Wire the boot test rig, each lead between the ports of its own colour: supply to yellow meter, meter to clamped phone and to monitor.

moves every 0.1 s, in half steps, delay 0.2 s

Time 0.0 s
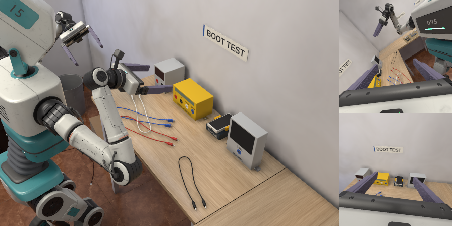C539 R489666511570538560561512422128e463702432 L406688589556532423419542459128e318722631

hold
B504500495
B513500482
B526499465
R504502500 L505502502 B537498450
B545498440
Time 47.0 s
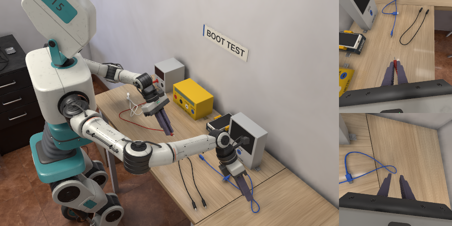C539 R569756447543586473515463408030e474686430 L498756539544585470443500417011e426728615

R456500509508536499500 L498496570500464500500
R458500508508536499500 L498502570501464502500
R460500507509536496500 L498504570501464502500
R458500508509536494500 L496502571502464499500e487496527
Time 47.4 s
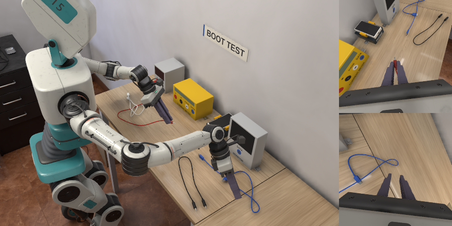C539 R560756449537587468489470405030e473687429 L498753553550585482467500405011e423729620

R459500510507534495500 L496502571502464499500e491478538
R459498512506534493500 L496502571501464502500e495468543
R459500510506536493500 L496502571501464502500e494472539
R458500508508536493500 L493502569501464502500e493470537
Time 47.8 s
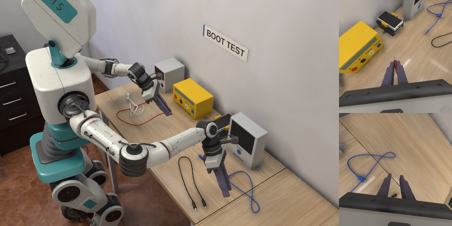C539 R551755451531588464464476410030e471687428 L497753569553585497494500400011e421725628

R458498508509536494500 L493500569500464500500e494462539
R459500510507536495500 L494500571500464500500e492466535
R459500512503536492500 L494502571500464500500e491468532
R459500510503536490500 L493504569501464502500e494470524
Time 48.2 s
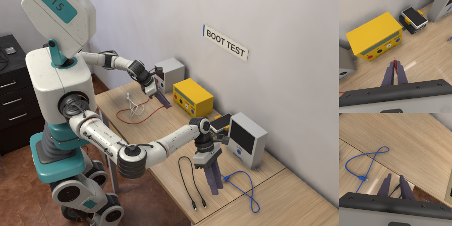C539 R541755453526588461440484422030e470687427 L496754584552585511521500402011e419718636

R458498508503536490500 L495508564501466502500e495470521
R460498507503536492500 L501516558500468500500e495482515
R461500509502536493500 L509530544500474500500e497500503
R459500510501536491500 L514538529500482500500
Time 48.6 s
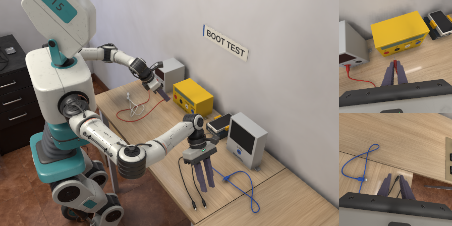C539 R532755455522588457420491441030e470687427 L494755599547585524546500411011e418713641

R458498508501536491500 L515528516
R460498507501534491500 L512512508502498499500
R469500508502526493500 L506504504
R479500506500518496500
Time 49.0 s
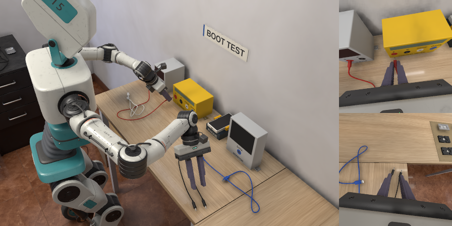C539 R524754457515587453407497464030e471687427 L497761604544585530556500417011e418714640

hold
hold
R499500498
hold
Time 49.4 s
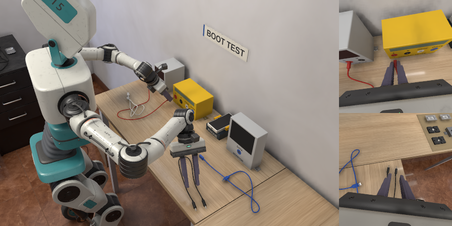C539 R520754458513586451403500475030e471687428 L498762605544585530556501417011e418714640

R500500500
hold
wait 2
L503500503
R500500500500502500500 L508500503
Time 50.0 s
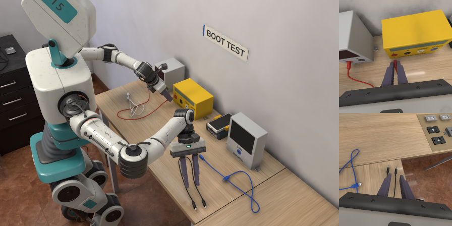C539 R520754458513586451403500475030e471687428 L498762605544585530556501417011e418714640

L511498506
L514498507
L515498511
L520500513499500498500
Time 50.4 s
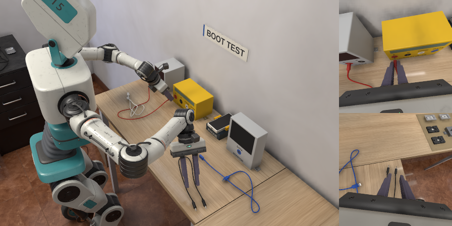C539 R520754458512586451403500475030e471687428 L499761606543585530556501417011e419714639

L524498518
L526498518
hold
L519498514
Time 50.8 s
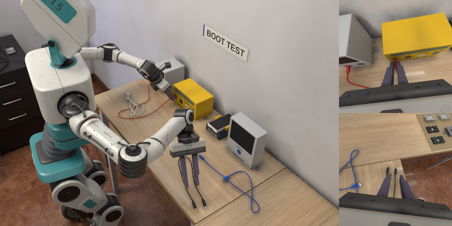C539 R519754457513586451403500475030e471687428 L501762607542586529556501417011e419713639

L509498507
L501500502
hold
L501500502
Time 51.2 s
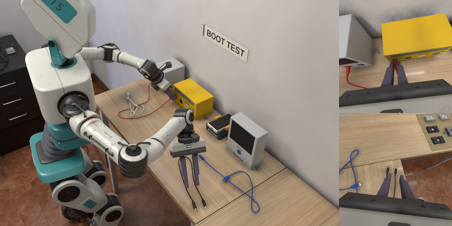C539 R520754458512586451403500475030e471687428 L502762607543586529556500417011e419714639

hold
hold
L501500502502500499510
L501500502502500499508
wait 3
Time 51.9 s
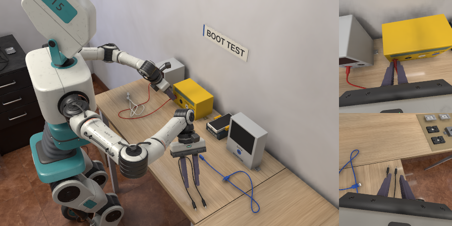C539 R520754458512586451403500475030e471687428 L502762607543585530556500417011e419714639

L499500498
L493502494
L485508489
L479512485
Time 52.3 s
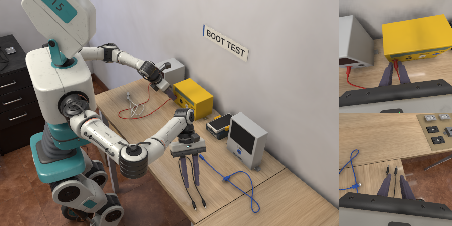C539 R520754458512586451403500475030e471687428 L501762607544585530556500417019e419714639

L476510484
L482508488
L491506495
L497502499
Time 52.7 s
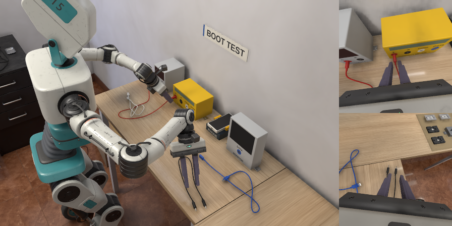C539 R520754458512586451403500475030e471687428 L497764604544585530556500417019e418716640

hold
L500500500498500501481
hold
L500500500
hold
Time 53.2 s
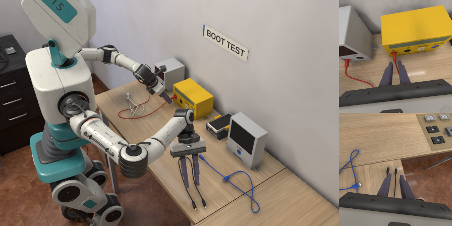C539 R520754458512586451403500475030e471687428 L497764604544585530556500417019e417716640

hold
hold
L503498501
L505498502
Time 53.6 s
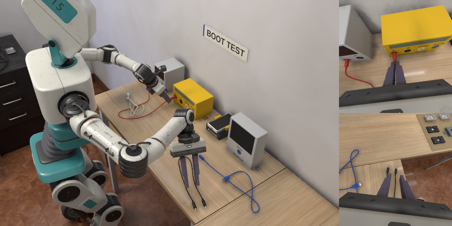C539 R520754458512586451403500475030e471687428 L496764604543585529556500417005e417716640

L511496506
L517496510
L521496515
L528496521
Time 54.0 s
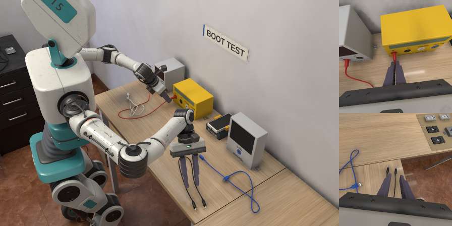C539 R519754458512586451403500475030e471687428 L497764604542586529556500417005e418715639

L528496521
hold
L517496515
L501498504
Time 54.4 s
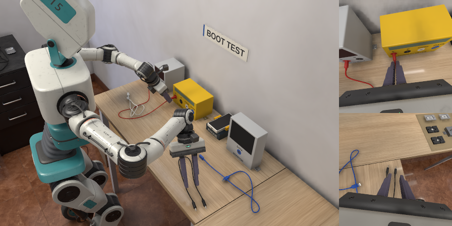C539 R519754457513586451403500475030e471687428 L497764604541587528556501417005e418715639

L495498498
hold
hold
L495500498500500500525
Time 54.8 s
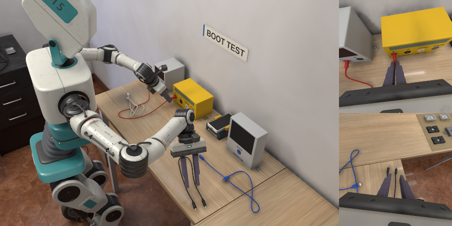C539 R520754458512586451403500475030e471687428 L497764605544585529556500417005e418716640

hold
hold
hold
hold
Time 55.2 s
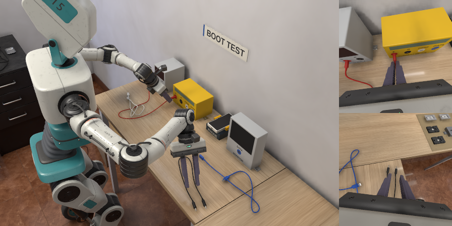C539 R520754458512586451403500475030e471687428 L497764605544585530556500417005e417716640

hold
R500504500500500500497 L499498498
R502516493 L493486494
R503528486 L487472490
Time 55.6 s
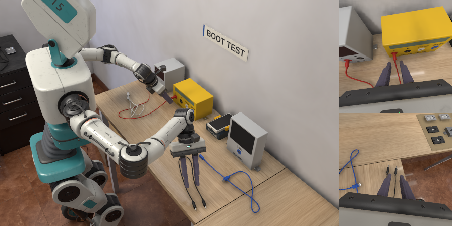C539 R520755458512586451403500475030e471687428 L497764604544585529556500417030e417716640

R503534481 L483466490e507472506
R504532483 L483468490e509464507
R503518490499502498500 L489480494e505474507
R500506496
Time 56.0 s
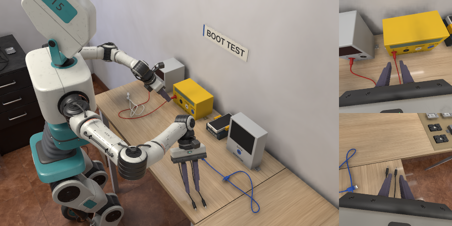C539 R520761454512586451403500475027e470689427 L493757602544585530556500417030e419711641

R500500500500500500500 L500500500
hold
hold
hold
R502512493
